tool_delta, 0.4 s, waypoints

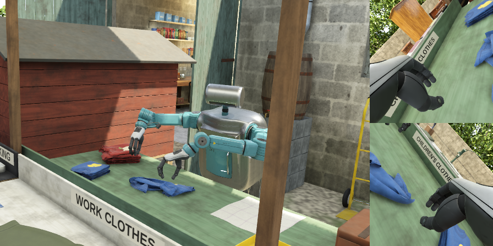R -223 579 1920, -4 99 -11, -35 -12 -93, 24, tips 15 29 124, 21 67 125, 4 69 125. L -39 581 1597, -18 98 -3, 97 18 15, 34, tips 15 -22 124, 21 -71 125, 4 -72 125. Base. Camera 718, 1 20 98, 100 -6 0

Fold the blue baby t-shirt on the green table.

R521549532506499507499t500500500i500499500m500498500 L505496510499500500501t500500500i500500501m500500500
